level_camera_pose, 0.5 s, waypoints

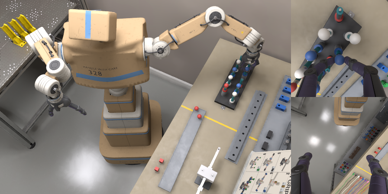R -436 1108 560, 0 100 0, 100 0 0, 126, tips 0 -74 146, 0 74 147. L 458 1385 939, 5 100 -1, 99 -5 13, 17, tips 0 17 145, 0 -16 146. Base. Camera 2365, -7 87 49, 100 8 0
R391777390500600500600500500126t500500500i500500500 L614846485505600499599495513017t500500500i500500500 B500500500

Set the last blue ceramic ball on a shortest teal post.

L614847485504600499599496513003t500489496i500515495
